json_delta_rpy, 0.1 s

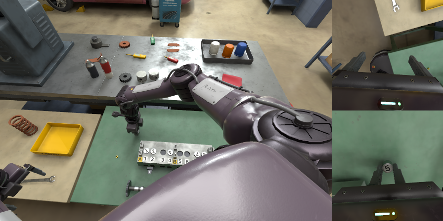R 538 -150 37, 0 0 -100, 76 -64 0, 26. L 480 306 182, 0 0 -100, 50 -87 0, 110. Base. Head -36 54. Camera 116 -42 791, 47 -35 -81, -59 -81 0

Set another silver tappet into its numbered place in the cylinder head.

{"right": {"position": {"x": -7.8, "y": -3.1, "z": 17.3}, "grip": 0.00}}
